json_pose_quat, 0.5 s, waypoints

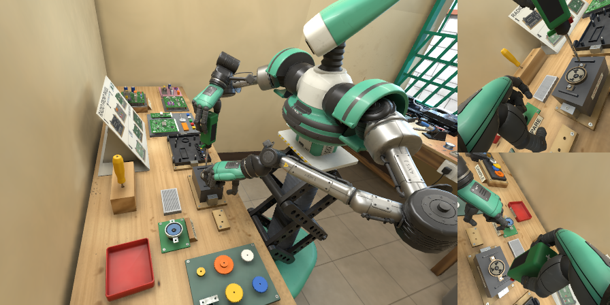R 423 -51 262, 0 3 -100, 82 57 2, 36, tips 16 19 124, 24 70 125, 7 70 125, -10 43 56, -22 42 51. L 426 111 132, 16 -12 -98, -80 57 -20, 38, tips 15 -11 116, 15 -84 117, 6 -44 74, -10 -40 66, -21 -39 60. Base. Camera 634 612 630, -34 -76 -55, -93 34 12
{"right": {"position": [0.423, -0.051, 0.262], "rotation": [0.007, -0.464, -0.885, -0.013], "gripper": 0.036, "thumb": [0.016, 0.019, 0.124], "index": [0.024, 0.070, 0.125], "middle": [0.007, 0.070, 0.125], "ring": [-0.010, 0.043, 0.056], "little": [-0.022, 0.042, 0.051]}, "left": {"position": [0.426, 0.111, 0.132], "rotation": [0.043, -0.457, 0.884, -0.092], "gripper": 0.038, "thumb": [0.015, -0.011, 0.116], "index": [0.015, -0.084, 0.117], "middle": [0.006, -0.044, 0.074], "ring": [-0.010, -0.040, 0.066], "little": [-0.021, -0.039, 0.060]}, "base": [0.000, 0.000, 0.000]}

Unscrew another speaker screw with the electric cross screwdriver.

{"right": {"position": [0.423, -0.052, 0.250], "gripper": 0.021, "thumb": [0.019, 0.056, 0.111], "index": [0.022, 0.051, 0.119], "middle": [0.006, 0.053, 0.118], "ring": [-0.011, 0.042, 0.056]}, "left": {"gripper": 0.040, "thumb": [0.015, -0.009, 0.116], "index": [0.015, -0.085, 0.116], "middle": [0.006, -0.044, 0.075], "ring": [-0.010, -0.040, 0.067], "little": [-0.020, -0.039, 0.059]}}
